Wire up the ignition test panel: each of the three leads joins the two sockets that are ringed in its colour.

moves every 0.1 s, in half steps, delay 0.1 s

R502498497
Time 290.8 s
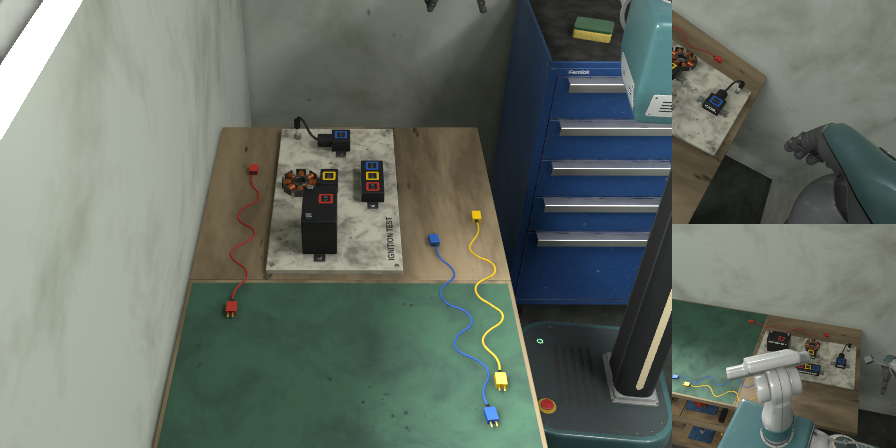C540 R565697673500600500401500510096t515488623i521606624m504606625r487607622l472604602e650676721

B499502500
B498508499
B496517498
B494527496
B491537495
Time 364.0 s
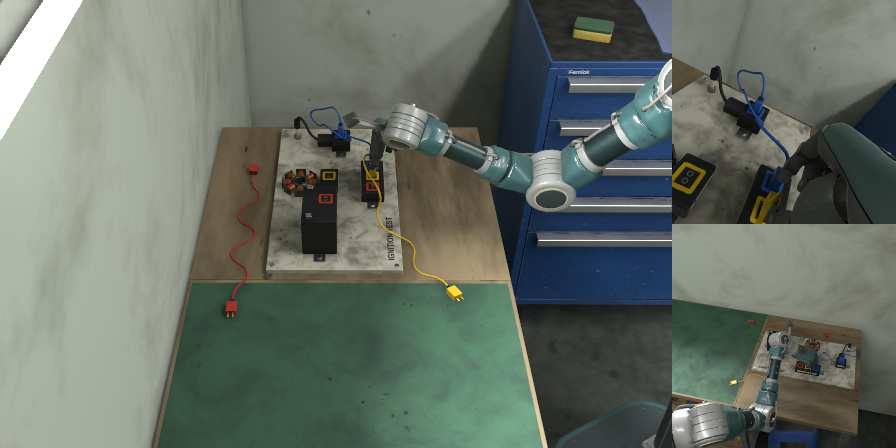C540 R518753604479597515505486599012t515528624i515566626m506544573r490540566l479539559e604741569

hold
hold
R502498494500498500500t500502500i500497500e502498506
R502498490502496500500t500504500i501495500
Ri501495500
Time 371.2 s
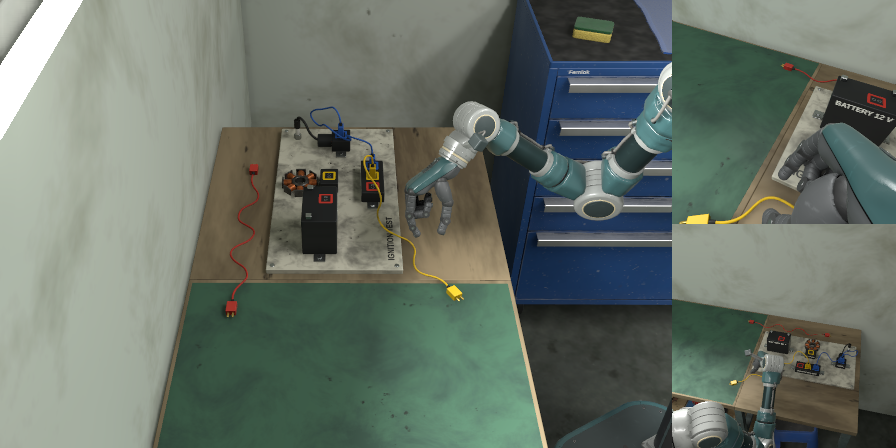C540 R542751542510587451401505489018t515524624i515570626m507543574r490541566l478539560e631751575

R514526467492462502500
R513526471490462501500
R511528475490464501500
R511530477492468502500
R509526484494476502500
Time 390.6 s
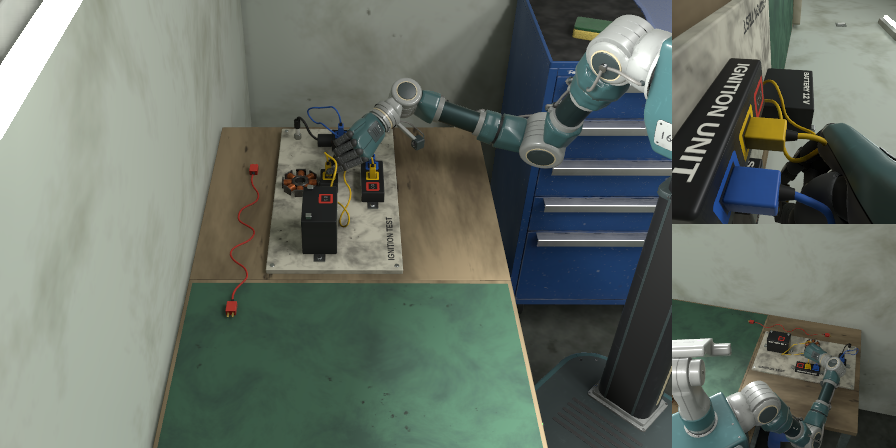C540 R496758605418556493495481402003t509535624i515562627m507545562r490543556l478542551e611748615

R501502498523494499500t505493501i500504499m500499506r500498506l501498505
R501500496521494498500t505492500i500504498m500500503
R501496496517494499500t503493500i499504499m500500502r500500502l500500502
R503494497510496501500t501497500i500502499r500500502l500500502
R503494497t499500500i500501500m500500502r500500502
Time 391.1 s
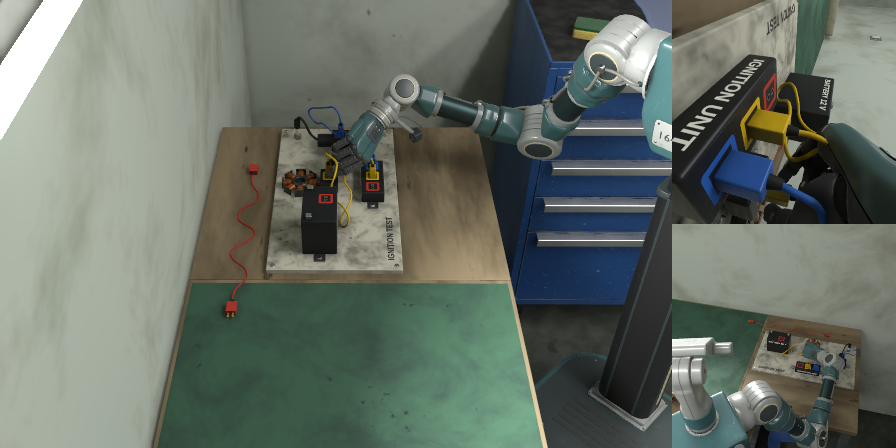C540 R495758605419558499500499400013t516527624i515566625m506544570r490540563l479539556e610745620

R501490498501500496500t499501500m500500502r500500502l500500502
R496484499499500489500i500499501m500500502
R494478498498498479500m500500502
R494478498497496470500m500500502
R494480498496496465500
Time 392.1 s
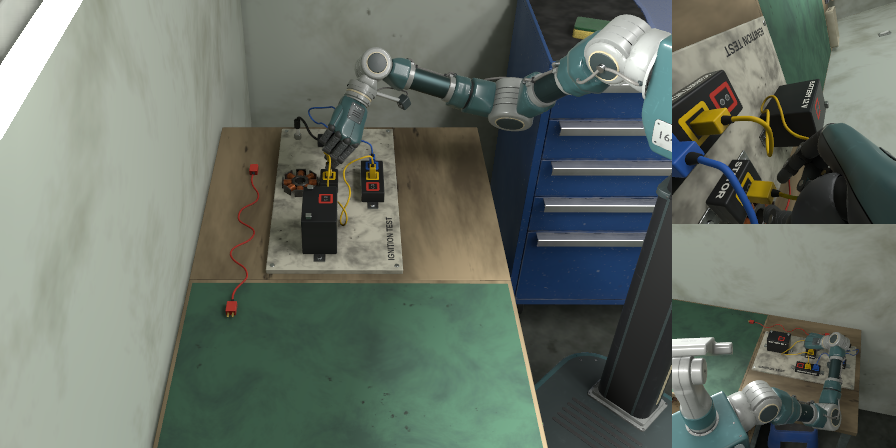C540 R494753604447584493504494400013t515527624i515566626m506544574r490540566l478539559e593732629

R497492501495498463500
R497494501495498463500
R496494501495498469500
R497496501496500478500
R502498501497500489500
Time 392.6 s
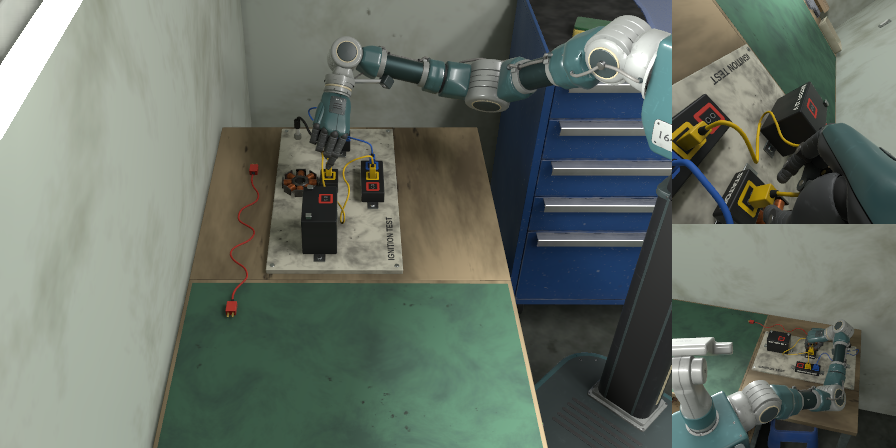C540 R494752604476596487504488401013t515527624i515566626m506544574r490540566l478539559e580721629

R504498499499500496500
hold
hold
hold
hold
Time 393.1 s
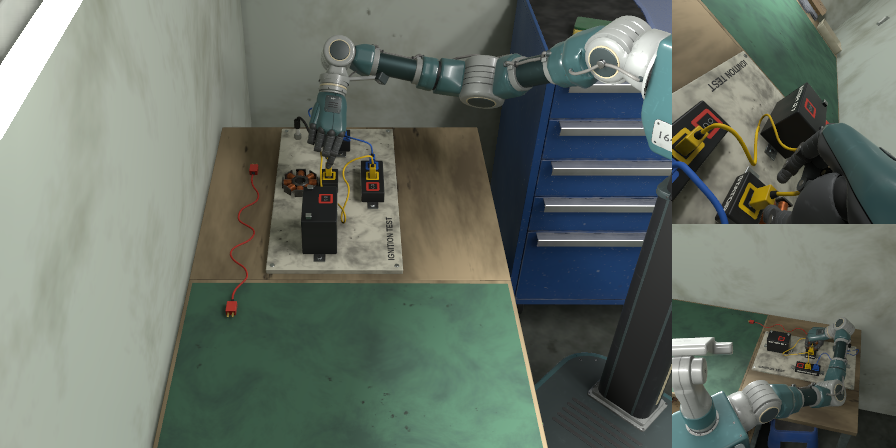C540 R494752604481597486503487401013t515527624i515566626m506544574r490540566l478539559e578719629

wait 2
Rt500504500i500494500
R502498501497500501500
Rt500504500i500493499
R503498499t500504500
R503500499t500504500i500497500
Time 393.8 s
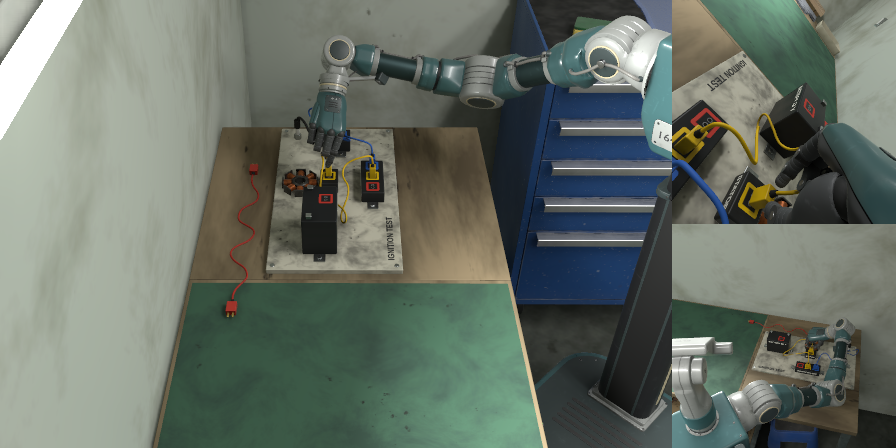C540 R494752604481597485503486401006t515531624i515560626m506544574r490540566l478539559e578719629

R503502499t500504500
R503504499t500501500i500499500
R504504499t500506499i501494498m500500498r500500499l501500499
R506506500t501510497i502490496m500500497r500500497l501500497
R506508500t501510497i502490497
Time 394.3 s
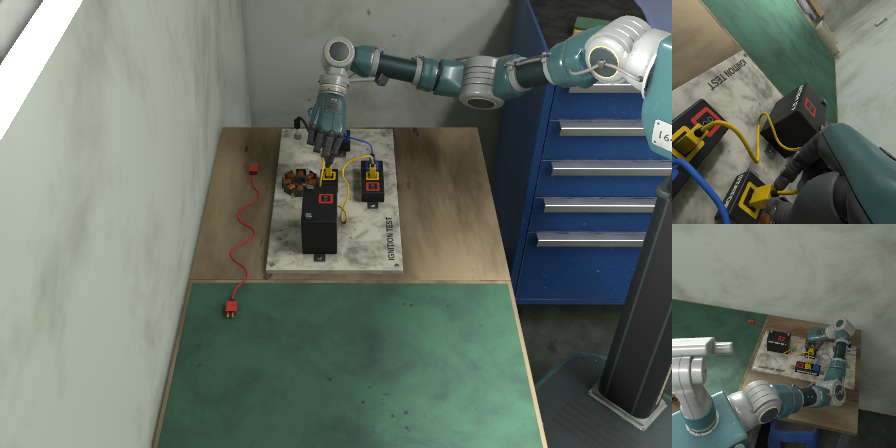C540 R493753604481597485503486401001t515535624i516557625m506544574r490540566l479539559e578720629

R504512499t502510497i502490497m500500497r500500497
R504514499m500500497r500500497l500500498
Ri501491497m500500497l500500498
Ri501492497m500500497r500500497l500501498
Rt502506498i501493497m500500497r500500497l501501498
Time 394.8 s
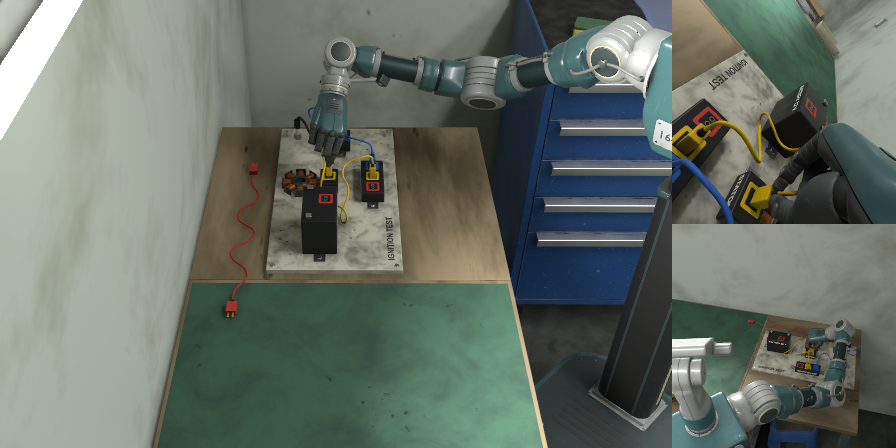C540 R494753604480597485503486401000t514538623i517554625m506544569r490540561l479539555e578720629

Rt502505499i501495498m500500497l500501498
Rt502504499i501496499m500500497r500501498
Rt502506498i501493498m500501498l500501499
R505516497t502507498i501492497m500501498l500501499
R506520495t502506499i501493498m500501498r500501499l500501499
R506524495t502505499i501494498
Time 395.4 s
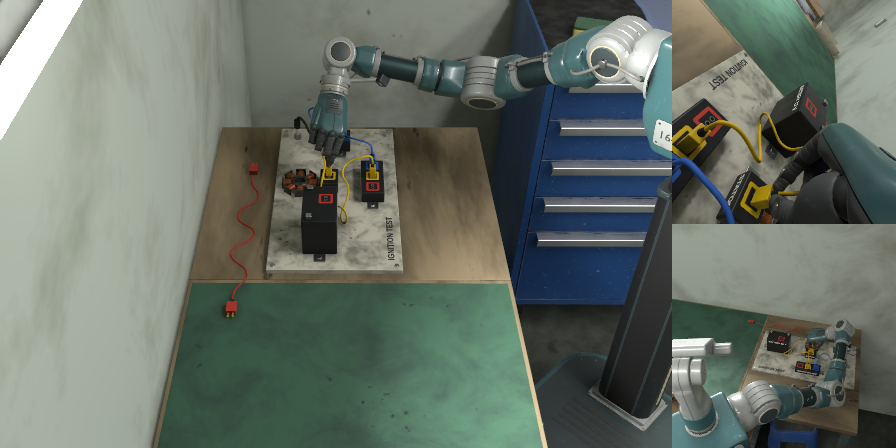C540 R494753604480597485503486401000t514538623i516555625m507545565r490541558l479541552e578720629

R506530495r499501499
R503538497t502504499i501495499m500499501
R503544497t502502500i501497499m500499502r500500501l500499501
R503538497t502500500m500499503r500500502l501499502
R503540497i500497499m500499503r500500503l501499503
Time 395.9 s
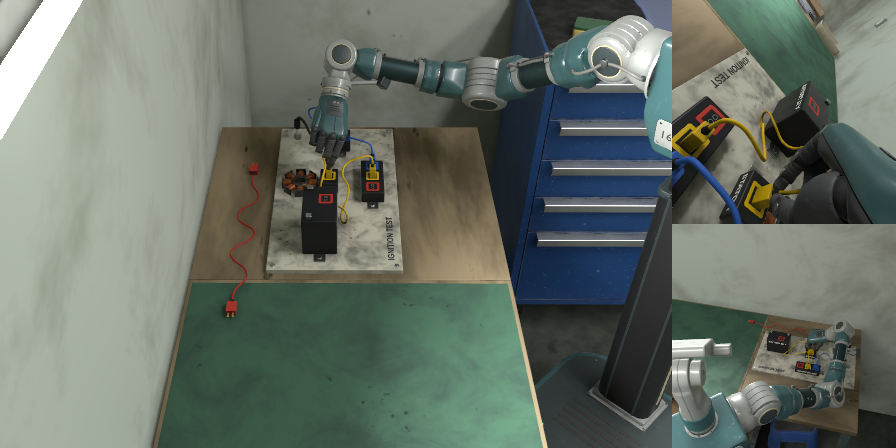C540 R494755604479597485503486401000t514539623i516556625m507545564r490542557l478542552e578720628

Rt502499501i500497500m500499504r500499503l501499503
R503534497t502503500i501493498
R503526497t503507499i502489497m500501500r500500499l500500499
R502516494t503505499i502491497m500500497r500501497
R502506494t502503500i501493498l500501498
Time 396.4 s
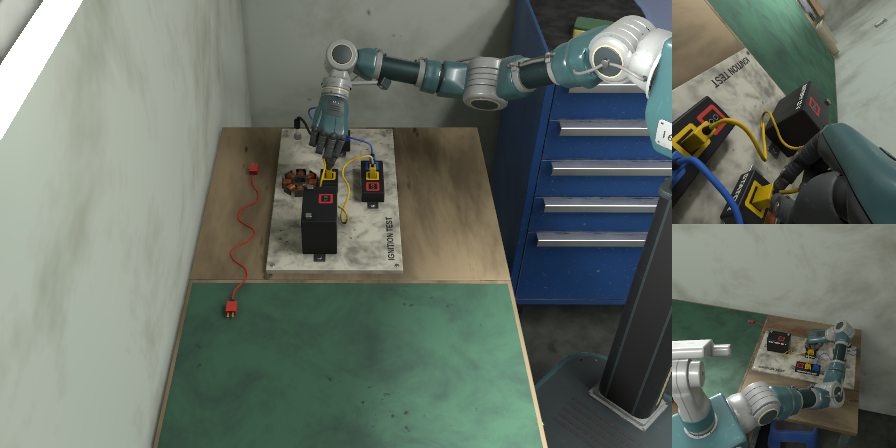C540 R494755604479597485503486401000t513539623i516556626m507543569r490541561l479540555e578720628

R504502495t502502500i501495499m500500498
Rt501502500i500496499m500501500r500500501
Rt501502500i500497499m500500502r500500502l500499502
Rt501502500m500500503r500499503
Rm500500503r500499503l501499503
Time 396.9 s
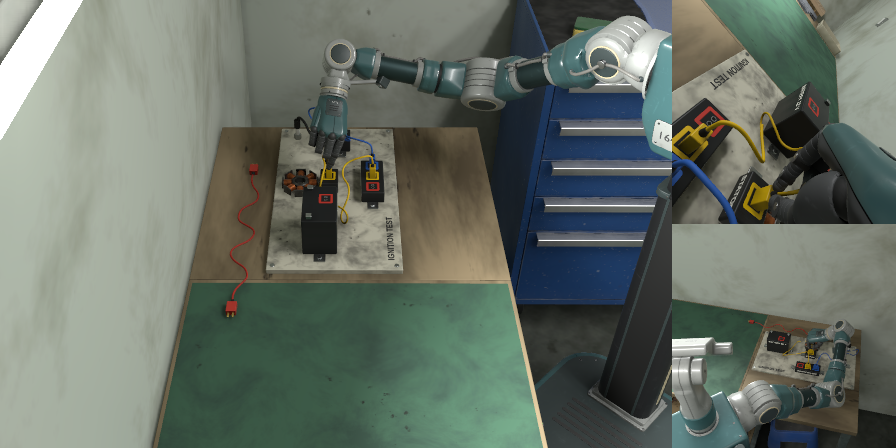C540 R494754604480597486503486401000t514537624i516555626m507544566r490542559l478541553e578721629

R503502497t501501500
R503498499t501498500i500502500m500500502r500500502
R503494499t501491500i499509500m500500502r500500502l500500502
R503488499t501487500i499514500m500500502r500500502l500499502
R503482499t501488500i499513500m500500502r500500502l500499502
R504470499m499500502r500500502l500500502
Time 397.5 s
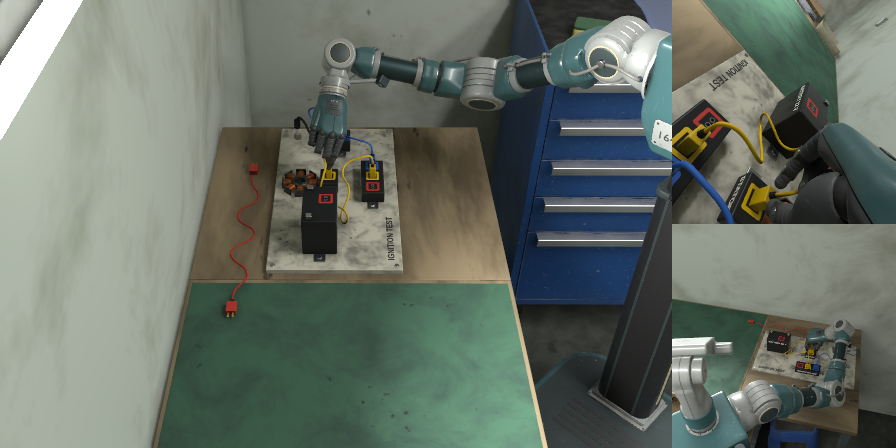C540 R494754604481597485503486401004t515533624i516559625m507544570r490541563l479540557e578720629

R508454502m499500502
R508432502m500500502l500500501
R506416500
R506410500
R504414499
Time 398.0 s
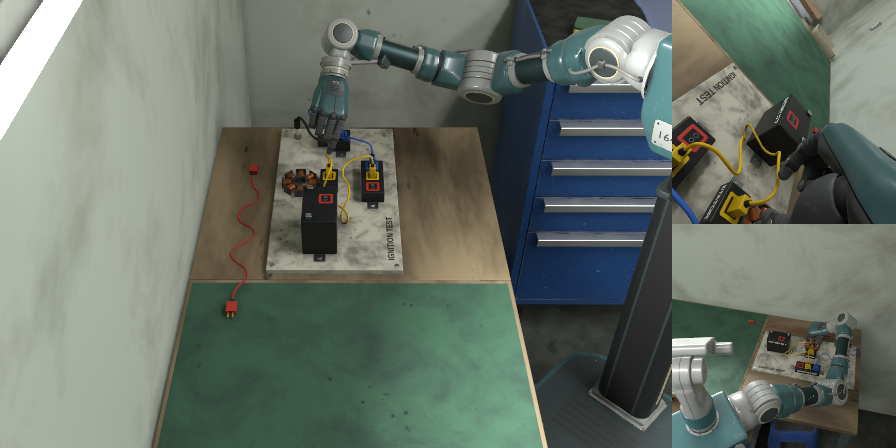C540 R495740604481597485503486401019t515523624i515570625m506544574r490541566l479539560e577716631

R504432499
R503454499
R503478499
hold
hold
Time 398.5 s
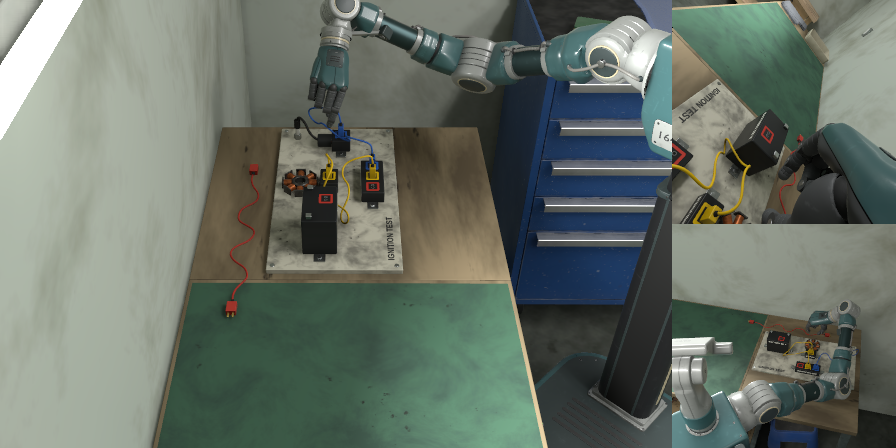C540 R495725604481597486503486401019t515523624i515570625m507544574r490541566l479539560e574711632

hold
hold
R506500500
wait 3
B500500501
B501500510
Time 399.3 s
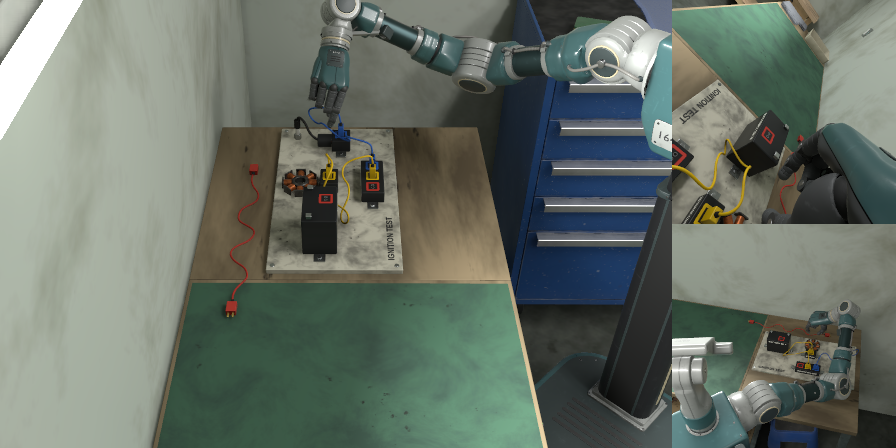C540 R495726604481597485503486401019t515523624i515570625m507544574r490541566l479539560e574711632

B501500527
B502499547
B503498560
B504498566
B503498563
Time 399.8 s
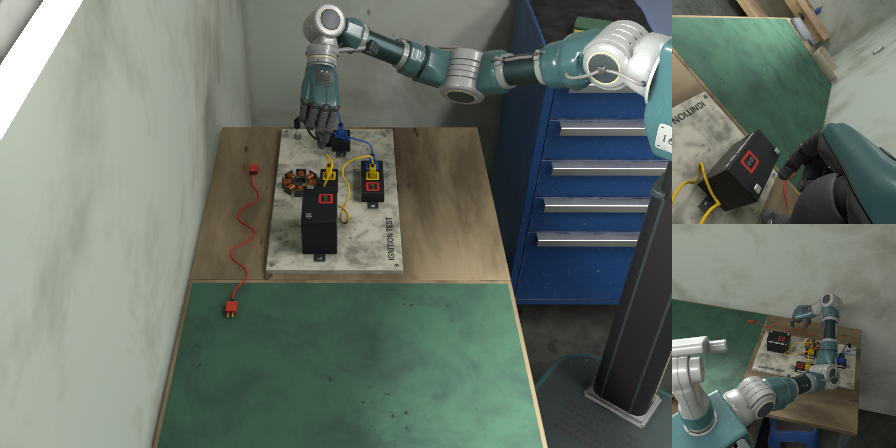C540 R489725581483597483516486402019t515523624i515570625m507544574r490541566l479539560e566711621

B502498554
B501499537
B501500517
hold
hold
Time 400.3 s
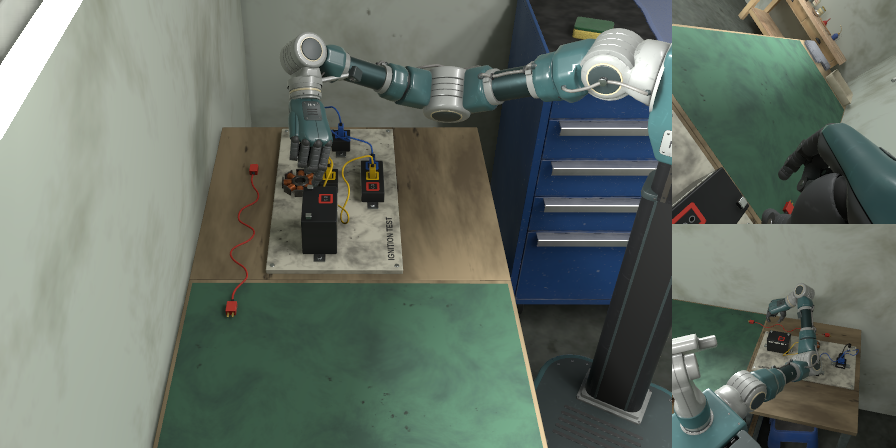C540 R487726555485597481530486406019t515523624i515570625m507544574r490541566l479539560e555711604

hold
hold
hold
hold
hold
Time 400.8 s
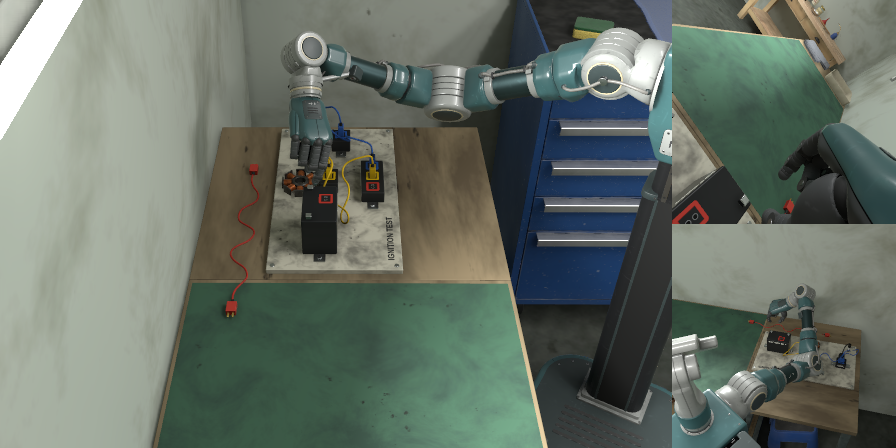C540 R487726556485597481529486405019t515523624i515570625m507544574r490541566l479539560e556711604

hold
E493501
E473504
E440508
E405513
E377516
E363518
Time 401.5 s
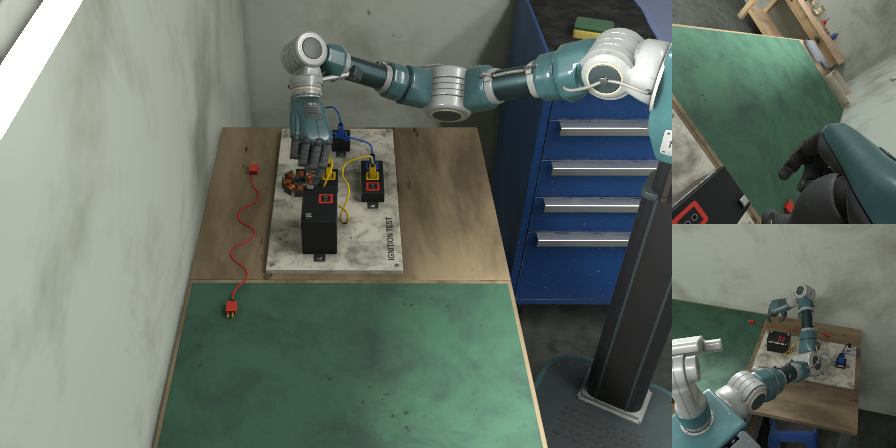C540 R487726556485597481529486405019t515523624i515570625m507544574r490541566l479539560e556711604

E364518
E381516
E411512
hold
hold
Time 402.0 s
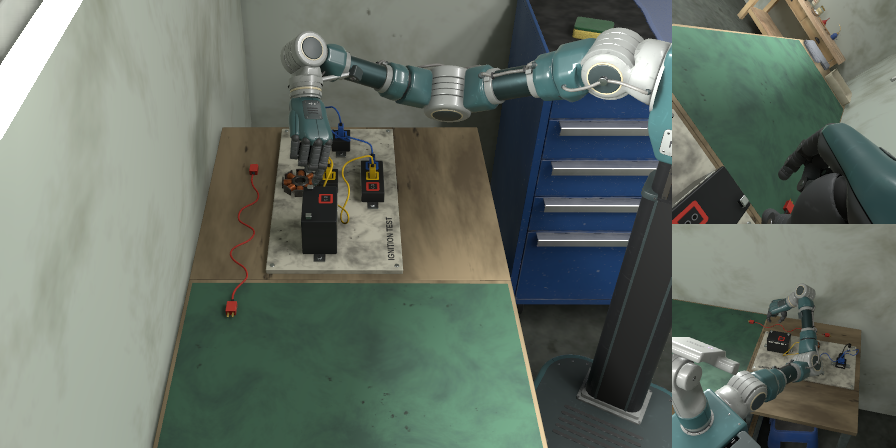C540 R487726556485597481529486405019t515523624i515570625m507544574r490541566l479539560e556711604

hold
hold
hold
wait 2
R503488503501504502500
R499476504503508503500
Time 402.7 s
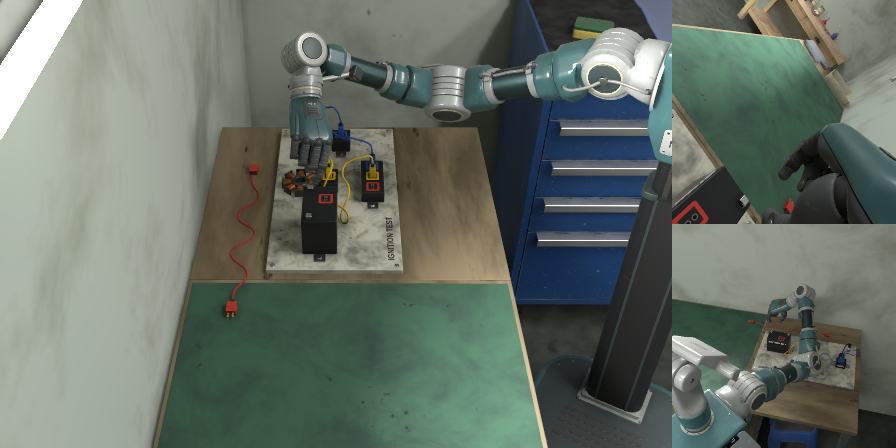C540 R487726556485597481529486405019t515523624i515570625m507544574r490541566l479539560e556711604

R497466510506518504500
R494462513507526508500
R491466518510532509500
R488472519510534511500
R485478524510536511500
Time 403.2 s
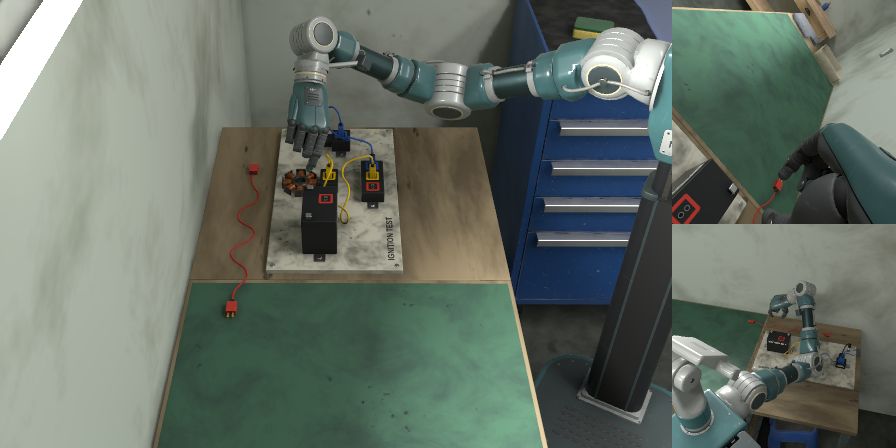C540 R484718559478597489513492401019t515523624i515570625m507544574r490541566l479539560e556711606

R482480528510538511500
R479484531512538511500
R476486534512536511500
R475490537510536511500
R473494539510536511500
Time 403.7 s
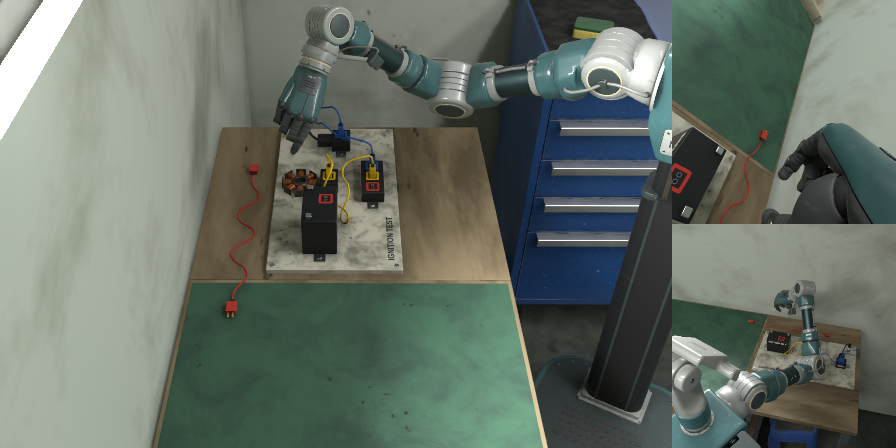C540 R479714567469595508481502402019t515523624i515570625m507544574r490541566l479539560e558711608

R472500540510536511500
R470502542512538511500
R468508543512538511500
R468512543512536511500
R469518545510536511500
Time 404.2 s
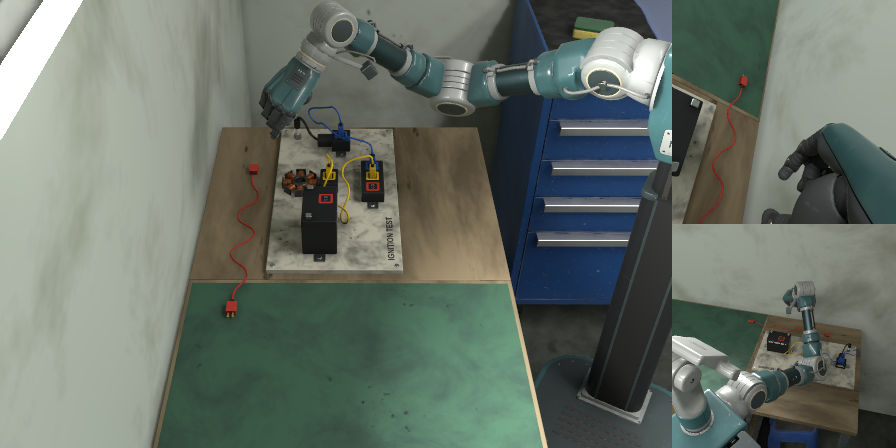C540 R471714579467590528450508414019t515523624i515570625m507544574r490541566l479539560e559711610

R467522545510536511500
R467528545512536511500
R469530545513536512500
R471536544513538512500e501500504
R470542542510538511500e501498502
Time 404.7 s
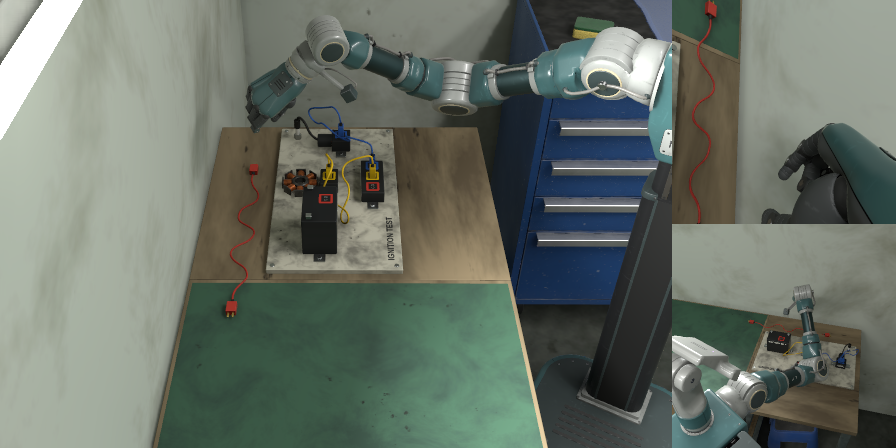C540 R462721591472584547425511435019t515523624i515570625m507544574r490541566l479539560e560712610

R472546542510536511500
R474552541512536511500
R477558538512536511500
R477562536512536511500
R480568533511536513500
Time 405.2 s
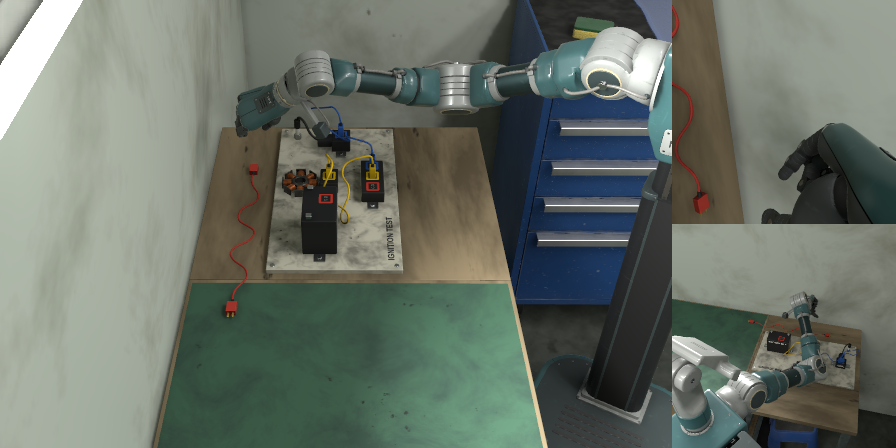C540 R455733603483576563407509464019t515523624i515570625m507544574r490541566l479539560e560712609

R483572531510536511500
R490572525510532509500
R493566522509526507500
R497560516506520506500
R498552513505516507500
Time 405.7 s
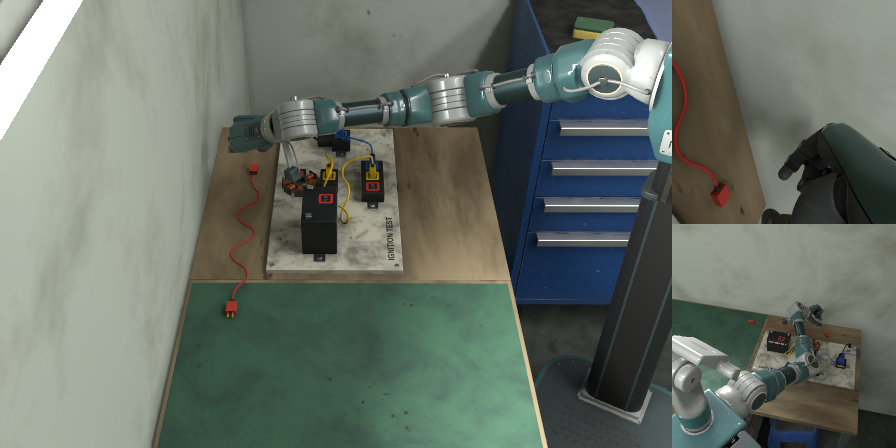C540 R451751610497569572400503493019t515523624i515570625m507544574r490541566l479539560e556715601

R501538508504510505500
R502524506503506503500
R503510503
hold
hold
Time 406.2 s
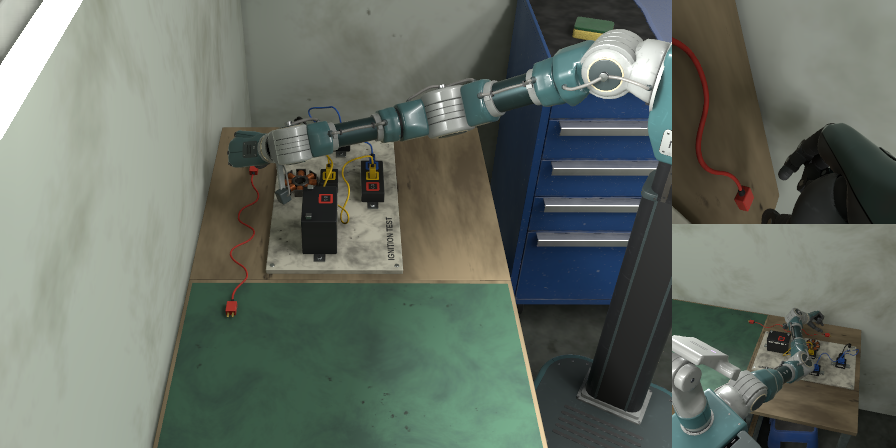C540 R451760612501566575400500502019t515523624i515570625m507544574r490541566l479539560e555717596

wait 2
R505498502
hold
R505496502498502501500
hold
R503496501500500500500
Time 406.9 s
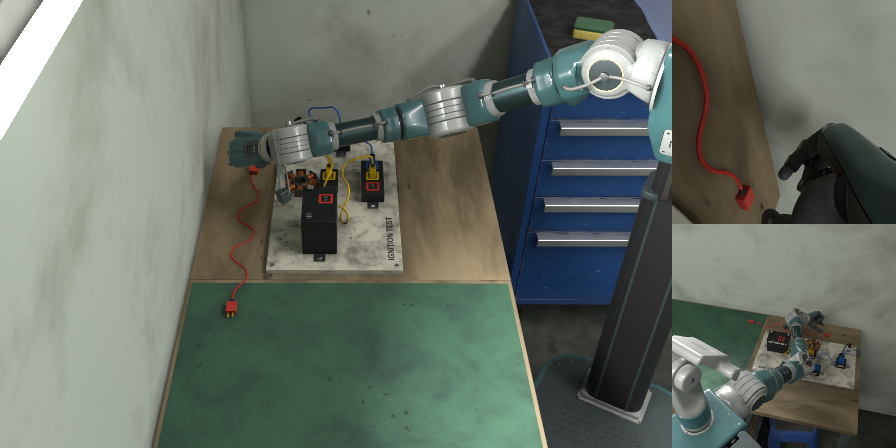C540 R451760612502567574400500502019t515523624i515570625m507544574r490541566l479539560e555717596

hold
hold
Re500512483
Re504526469
Re506532458
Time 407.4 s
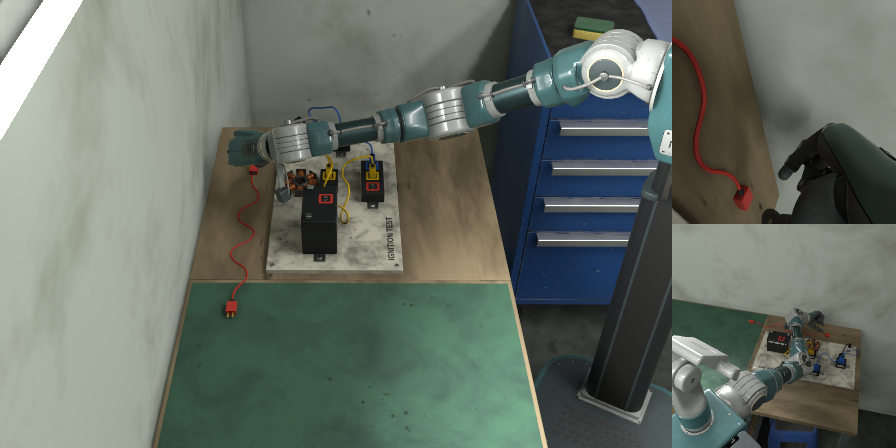C540 R451760612501567574400500502019t515523624i515570625m507544574r490541566l479539560e555717595

Re503528454
R504498501e502524453
Re499516462
hold
hold
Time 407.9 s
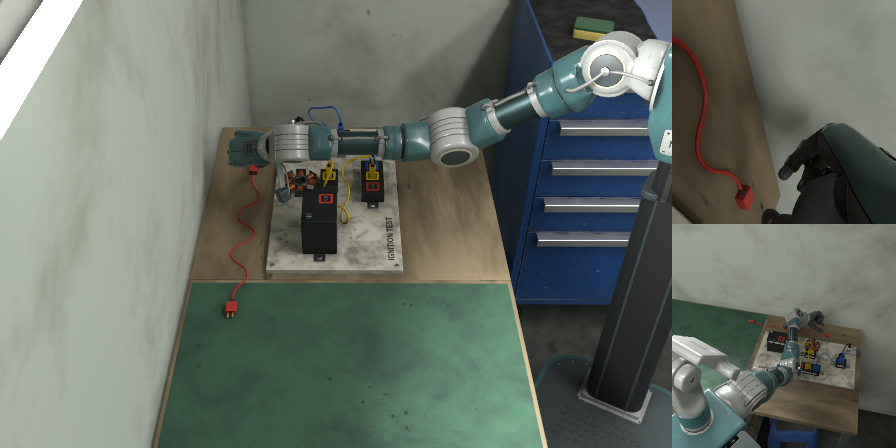C540 R451760612502567574400500502019t515523624i515570625m507544574r490541566l479539560e557725585

hold
R504504511
R505514520
R504528528
R502536531
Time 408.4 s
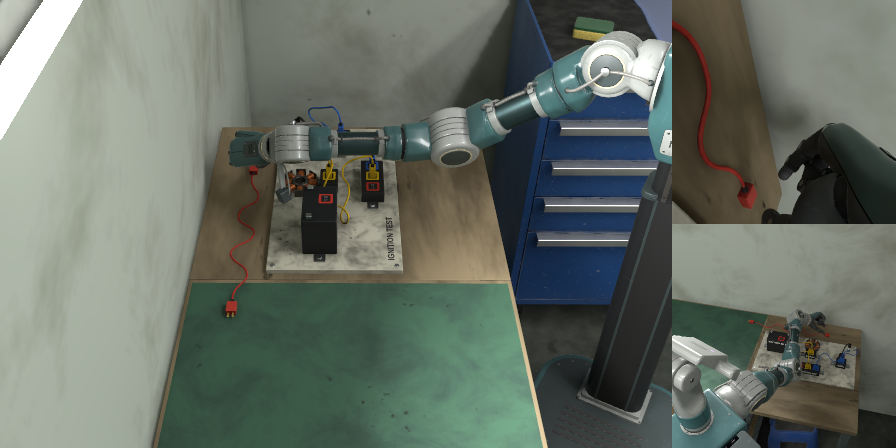C540 R451762614501567574400500502019t515523624i515570625m507544574r490541566l479539560e557725585

R503538527
R504534518
R503524509
R504516505
hold
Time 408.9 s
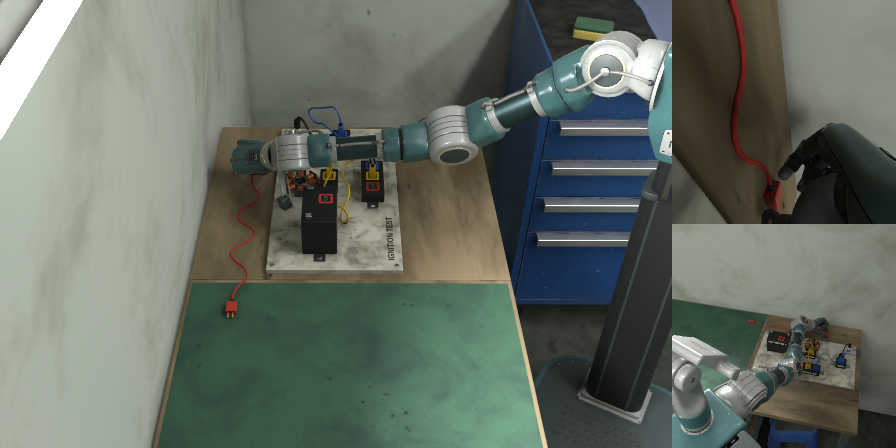C540 R451771619501567574400500502019t515523624i515570625m507544574r490541566l479539560e556724586

hold
hold
R506498498t501505500i500495500
R505498496499500503500
Ri500495500
Rt501504500i500495500
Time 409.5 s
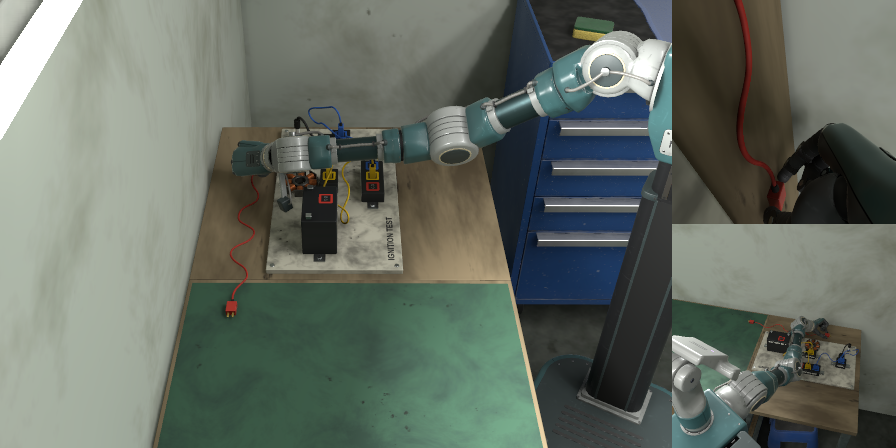C540 R451772619501567574400499502013t514527624i515566626m507544574r490541566l479539560e557725586

Rt500504500i500495500
Rt500504500i500494500
Rt501505500i501494500
Rt501501500i500498500
Rt501507498i501492497m500500499l500500499
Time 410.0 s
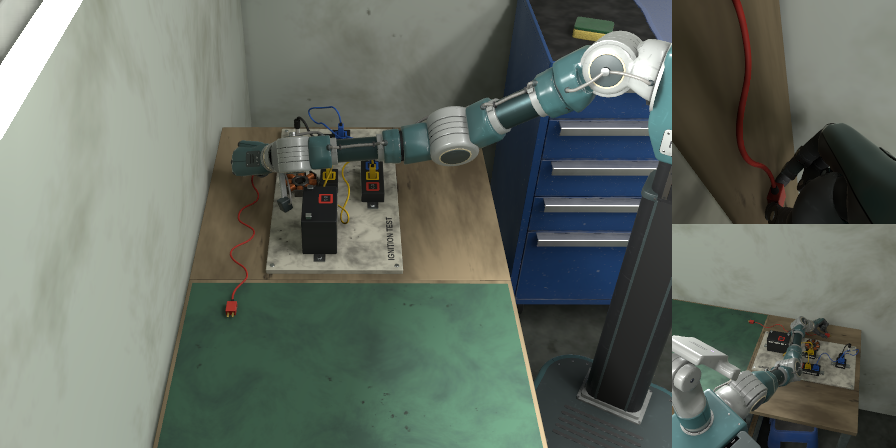C540 R451772619501567574400499502008t514530625i515561626m507544574r490541566l479539560e557725586

R504494501t502512496i502487495m500500497r500500497l501500497
R506486500i502489496
R508466497498502501500t502513496i502489496m500500497l501501497
R511444494495504504500m500500497r500500497l501501497
R514430491491508510500t501512497i502488496m500500497
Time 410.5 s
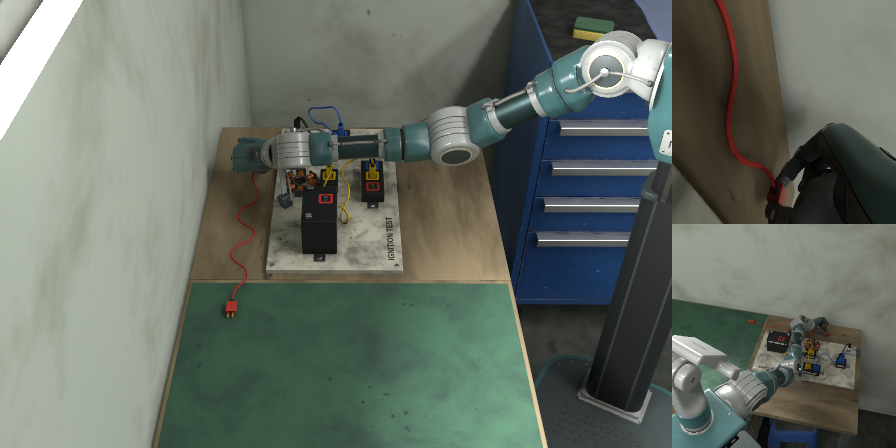C540 R451768618501568574400499503006t515531624i516560625m507544571r490541563l479539556e557725587

R519430487486514515500m500500497r500500497l500500498
R522434484481518519500t501513497i502487496m500500497r500500497l500500498
R527442480479522520500m500500497l500500498
R531448479478522521500t502516495i502484494m500500497r499501497l500501498
R536452475478522523500t502518494i503482493m500500497
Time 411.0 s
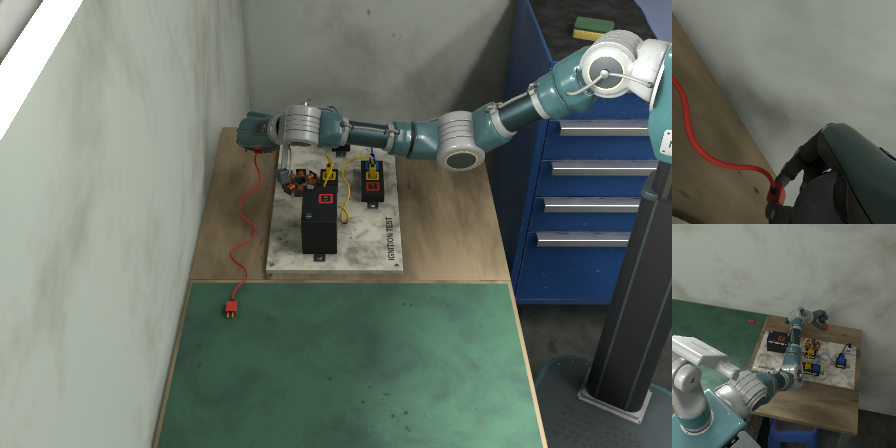C540 R455753615500576565402487515006t514531624i516560626m507544566r491541559l479540553e561729588

R539454471478522523500t503521493i504480492l500501499
R542458468478524523500t503523492i504477491m500501498r500501499l500501499
R543460466478524523500t503525491i503475489
R545464465478522523500r500501499
R548466462478522523500t506525490i500476488r500501499
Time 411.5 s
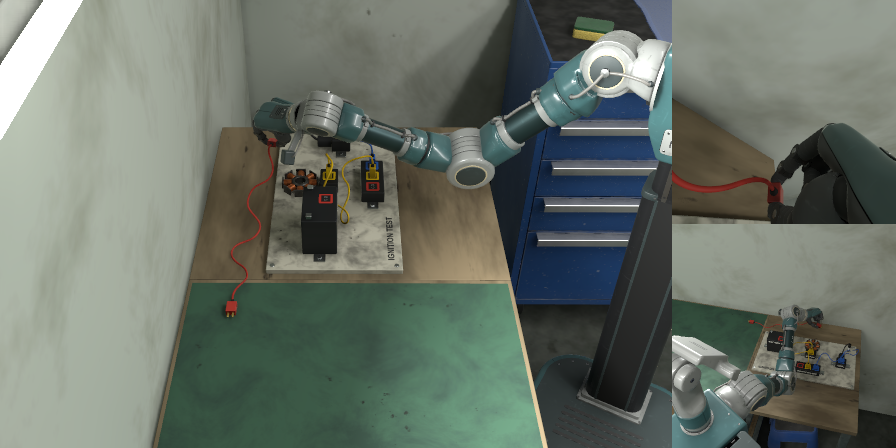C540 R465742605494588548413472540005t512532624i520559626m507545563r490542556l478542551e565735582

R550468461478522521500t508525490
R552472461478522521500
R552474461478522521500
R554478460478524523500
R553478458478524523500
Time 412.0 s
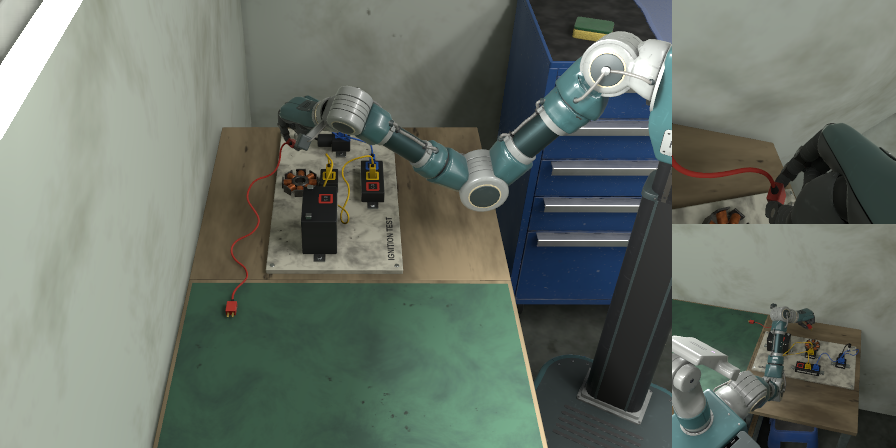C540 R476735595484593532429466562006t515531624i516559625m507545563r490543556l478542551e571742572

R553482458478522523500
R553484458478522521500
R551488459478522521500
R551488459478522523500e528514460
R550492461478522523500t503522492i504479491
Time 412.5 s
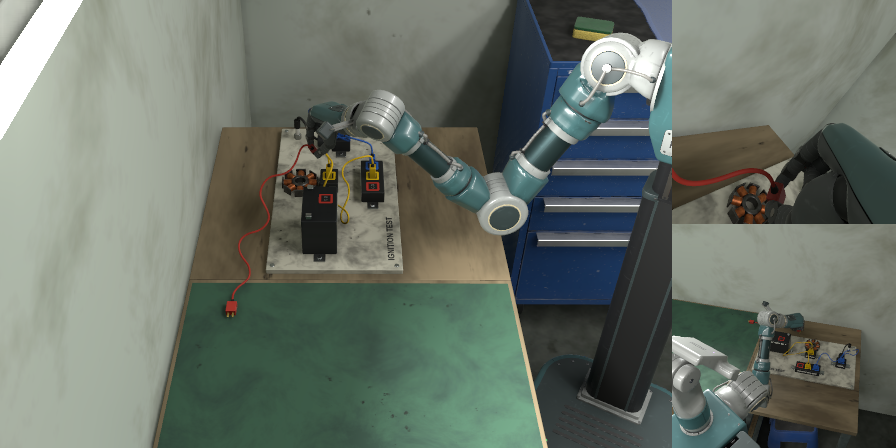C540 R488731583471594519450468581006t515531624i516559625m507545563r490543556l478542551e578746559

R549494466478522523500t503519494i503482493
R545496465478522521500t503522493i504479492
R543498466478522521500t503515495i502486495
R540502469478522523500t502512496i501489496
R537504474478522523500t502511497
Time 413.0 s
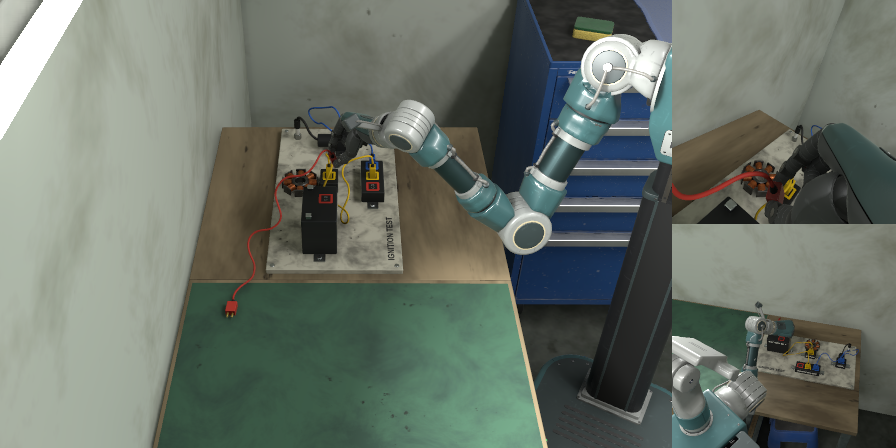C540 R499730573455589509473477594006t515531624i517560626m507545563r490543556l478542551e587750548

R532506476476522523500
R529508479476522523500
R526510482478522521500e534502477
R521512486479520520500e532502482
R516512492483518517500e526502484
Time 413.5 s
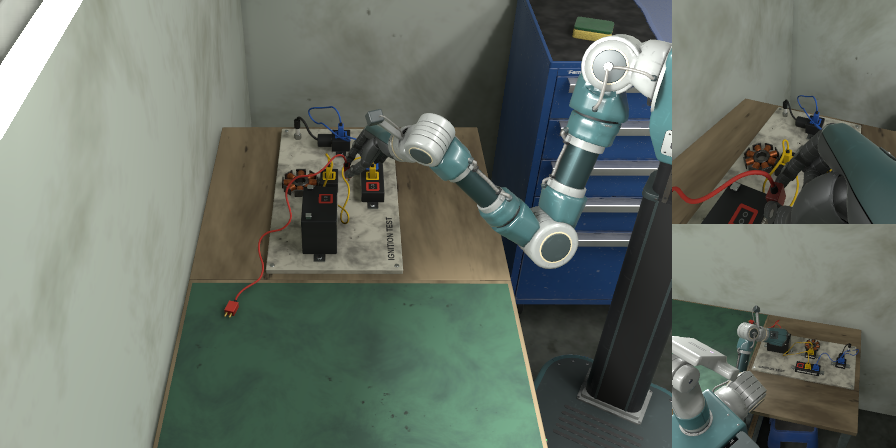C540 R505732567440580503496493600007t516531624i516560625m507545563r490543556l478542551e597751539

R511512496488514513500
R506506498492508507500
hold
hold
hold
R504498501501500502500
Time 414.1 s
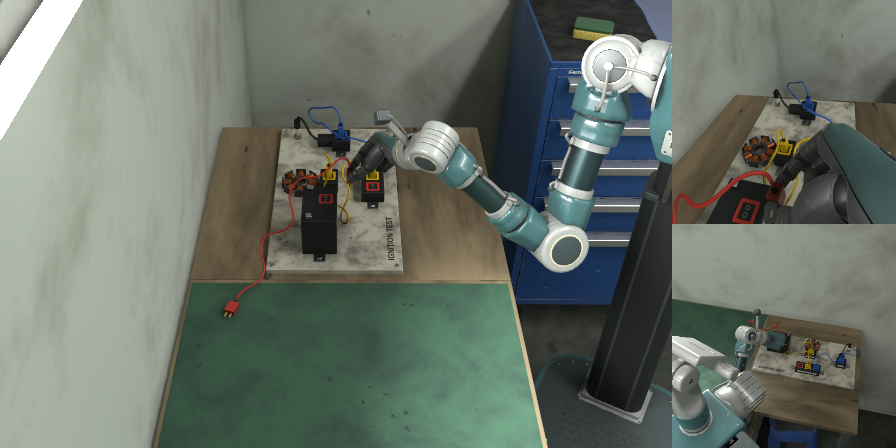C540 R506734566434575503504500600007t516531624i516560625m507545563r490543556l478542551e602751536

R502500499t501514496i502487496
R493504498t501515496e494504513
R480508498501498502500i502486495e482506528
R461514499501494502500e471510550
R451518498501492504500e464508566
